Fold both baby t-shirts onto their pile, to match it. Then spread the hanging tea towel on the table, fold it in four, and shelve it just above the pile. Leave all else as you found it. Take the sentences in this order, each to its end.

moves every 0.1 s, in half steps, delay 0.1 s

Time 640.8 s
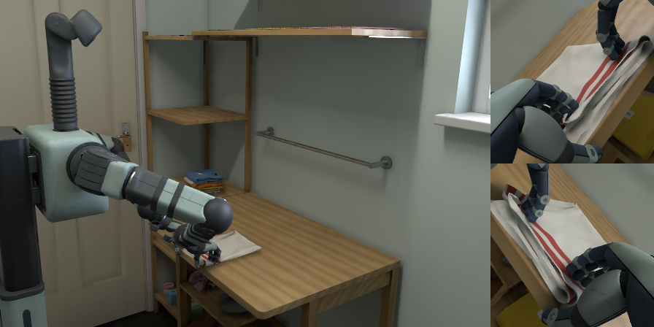C514 R468673615499596529561478576050t512508604i518571605m503571605r489571602e480599523 L451674638526596489407522471050t512492605i518430605m503429605r489429602e375596684

R491506495509500486500m500497500 L494504494509500486500m500502500
R491506495509500486500m500499500r500498500 L495502496509500486500t500498500i500502500m500503500r500502500
R491506495509500486500t500506500i500497500m500498500r500495500 L495502496509500486500t500495500i500503500m500501500r500505500
R491506497508500488500t500501500i500499500m500499500r500499500 L493504496509500486500t500499500i500501500r500501500
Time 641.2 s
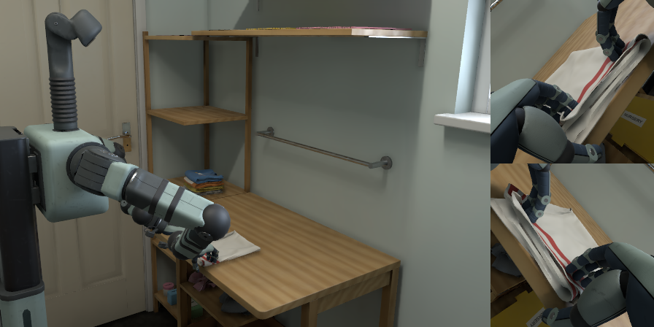C514 R467674614509593535558467574049t512509604i518570605m503571605r489570602e478603523 L450675637535594495409533473047t512491605i518431605m503431605r489430602e376600682

R492506497508500488500t500501500i500499500r500498500 L494504494509500486500t500498500i500501500m500501500r500502500
R492506497509500486500t501507500i500495500m500496500r500496500 L496502494509500486500t500493500i500504500m500504500r500504500
R492506497508500488500t500502500i500497500m500497500r500498500 L495502496508500488500t500498500i500502500m500502500r500502500
R492504497508500490500t500503500i500496500m500495500r500497500 L495504496508500490500t500500499i500501500r500503500
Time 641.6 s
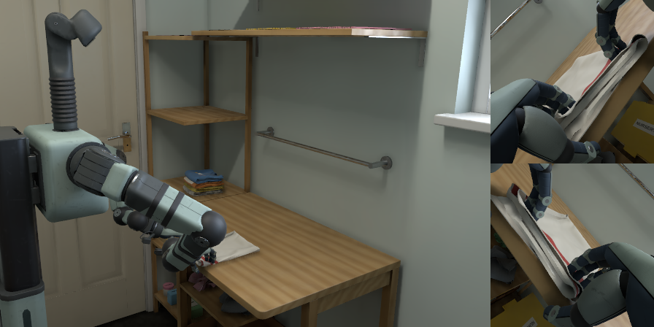C514 R466675614517590541555457572042t513513605i518567605m503570606r489566602e476609526 L449676637544590501413543476040t513486605i518434605m503433605r489434602e378605679

R493504496506500489500m500495500 L496502494506500489500t500495499i500504499m500503499r500505500
R493504496506500489500t500505500i500497500m500498500r500497500 L496500494506500489500t500501500i500501500m500501500r500501500
R492502497508498490500t500499500i500499500r500499500 L495500496508500490500t500498500i500503500m500504500r500501500
R494502498508498490500t500503500i500496500m500496500r500497500 L496500494508500490500t500498500m500501500r500503500
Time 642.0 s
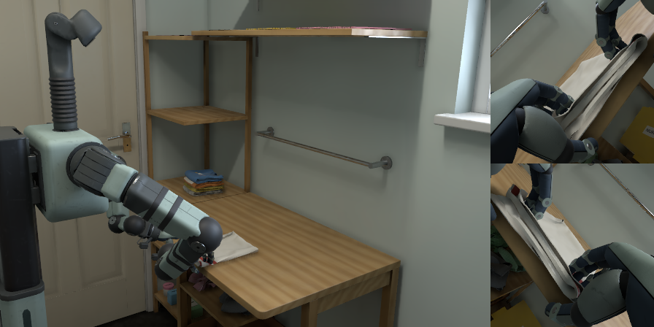C514 R465675613524586545552450569037t513516605i518565605m503568606r489564602e473613527 L449676636550586505416550478037t513484604i518436605m503434605r489437602e379611676

R492502497508500490500m500494500 L496500494506500489500t500501500i500500501r500501500
R494500498505500491500 L497500497505498491500t500498500i500503500m500503500r500502500
R494502498t500502500m500498500r500498500 L497500497t500496500m500501500r500503500
R498502499t500509498i500495499m500497499r500496500 L499500497501500498500t500500501i500502499r500501500
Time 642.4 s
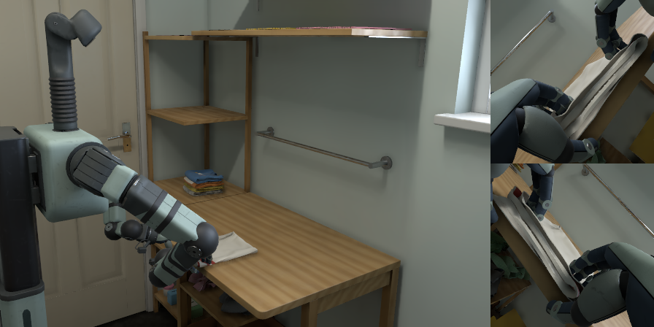C514 R464675613529582549548443567033t513518605i518562605m503564606r489561602e471617528 L448676635556583509420556480034t513484604i518438606m503437605r489439602e379615673

Rt500501500i500498500m500497499r501500500 Lt500499500i500501500m500502500
Rt500498500i500499500 L498500499t500494499i500505499r500502500
Rt500496501i500499500m500496500r500502500 Lt500499500i500500501m500500501r500499500
Lt500501500m500501500
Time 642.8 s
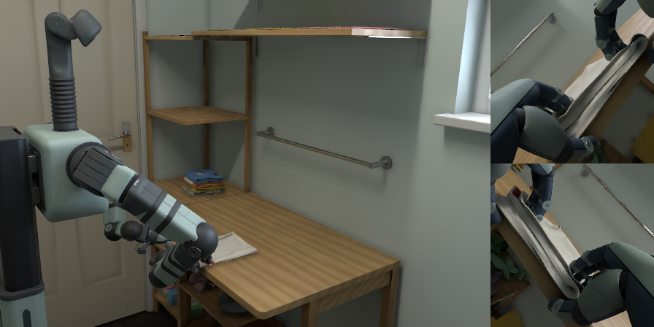C514 R464675613529582549548443567030t513519604i518562605m503564605r490561602e471617528 L448676635556582509420557480028t513480604i518440605m503439605r489441602e379616672

Rt500499500m501495500 Li500499500
Rm501495499
Ri500498500m501495499
Rm500494499
Rt500501500i500498500m500497499r500499500 Lt500499500i500502500m500502500r500501500
R495502496500502500500t500504499r500495500 L496498499503500499500t500496500m500501500r500505500
R495500496501502498500t500500501i500499500m500499500r500497500 L494498498503500497500t500500501i499500500r500503500e487514495
R493500496501500496500t500499500m500499500 L493498496504500495500t500498500i500502500m500502500r500501500e480518495
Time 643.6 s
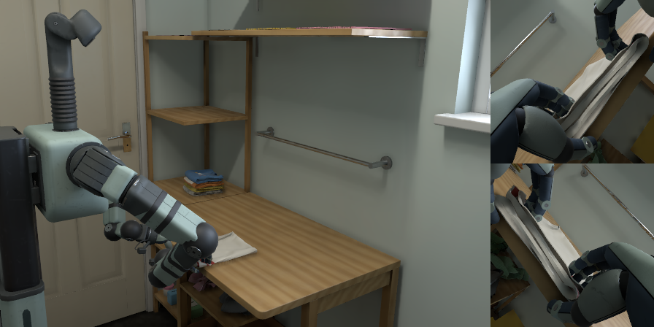C514 R465675613529582549548443567030t513518604i518561605m503562606r489561602e470618528 L448676635556582509420557480030t512482604i518439605m503439605r489439602e379616672

R493500496503500497500t500506499i500495499m500497499r500497500e491512490 L493498496502500494500t501493498i500505499m500503499r500503500e483518494
R492500497503500497500t500502500i500497500m500497500r500499500e488516485 L496498494502500494500t501483496i500510498m500505499r500504500e487514495
R494498498503500497500t500504500i500495500m500495500r500498500e487514487 L496498494t502478493i500513497m500507498e485514495
R494498498501500496500m500495500e489512490 L495498496503500497500r500503500e485514495
